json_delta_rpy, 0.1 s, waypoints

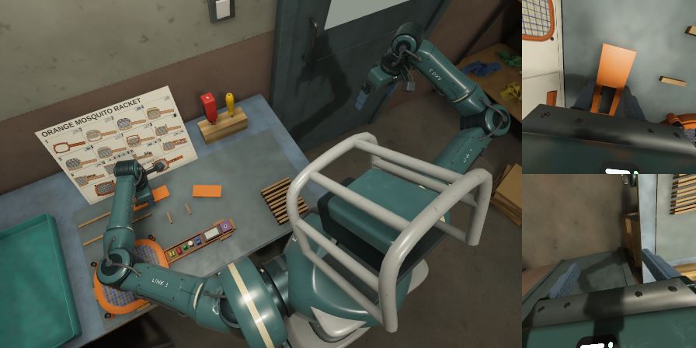R 382 -398 325, 0 0 -100, 0 100 0, 110. L 550 362 25, 0 1 -100, -100 1 0, 45. Base. Camera 28 225 989, 38 -25 -89, -48 -88 3

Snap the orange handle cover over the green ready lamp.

{"right": {"position": {"x": -0.2, "y": 0.9, "z": 0.1}}, "left": {"position": {"x": -7.7, "y": -1.3, "z": 42.9}, "rotation": {"roll": 0.0, "pitch": 0.0, "yaw": 6.1}, "grip": 0.32}, "base": {"forward": -0.1, "left": 0.1, "turn_left": 0.0}}
